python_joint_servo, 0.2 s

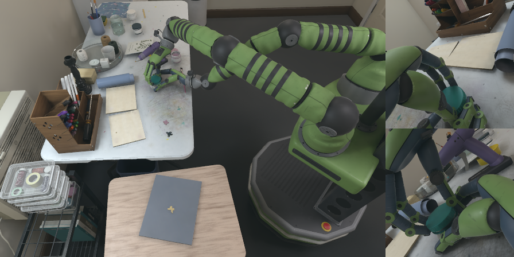R joints -41 90 -9 56 30 -37 45, 772 377 755, 45 83 -33, 89 -44 11, 46, tips 16 20 148, 24 80 146, 7 83 146. L joints 7 71 25 46 91 -100 -56, 787 362 780, -3 23 -97, 19 -95 -23, 49, tips 9 -13 147, 26 -76 145, 4 -78 145. Torso joints 348. Camera 45 892 1569, 42 -44 -80, -73 -68 -1
right.servo_j([-0.713, 1.574, -0.150, 0.982, 0.518, -0.652, 0.792])
right.gripper.move(0.046)
right.move_thumb(0.016, 0.020, 0.148)
right.move_index(0.024, 0.080, 0.146)
right.move_middle(0.007, 0.083, 0.146)
left.servo_j([0.124, 1.239, 0.442, 0.801, 1.582, -1.750, -0.983])
left.gripper.move(0.049)
left.move_thumb(0.009, -0.013, 0.147)
left.move_index(0.026, -0.076, 0.145)
left.move_middle(0.004, -0.078, 0.145)
torso.move(0.348)

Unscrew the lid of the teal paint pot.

right.servo_j([-0.712, 1.566, -0.149, 0.995, 0.526, -0.656, 0.794])
right.gripper.move(0.031)
right.move_thumb(0.023, 0.069, 0.140)
right.move_index(0.019, 0.037, 0.129)
right.move_middle(0.006, 0.056, 0.138)
left.servo_j([0.130, 1.231, 0.443, 0.811, 1.587, -1.751, -0.983])
left.gripper.move(0.026)
left.move_thumb(0.010, -0.020, 0.148)
left.move_index(0.025, -0.071, 0.144)
left.move_middle(0.005, -0.075, 0.144)
